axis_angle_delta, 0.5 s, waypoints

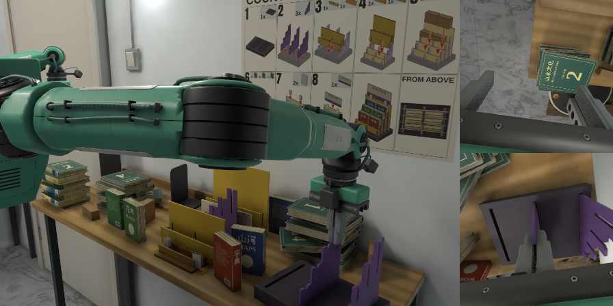R 528 -607 924, -1 1 -100, -8 -100 -1, 3. L 442 490 1096, 1 0 -100, 0 -100 0, 110. Base. Camera -147 -945 1283, 70 67 -24, 69 -73 -1

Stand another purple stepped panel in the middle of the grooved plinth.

right position: 0.0 0.0 -0.1; rotation: 0.59 0.79 -0.13 0.1; gripper: 1.5
left position: 0.0 0.0 0.0
base: 0.0 0.0 0.0
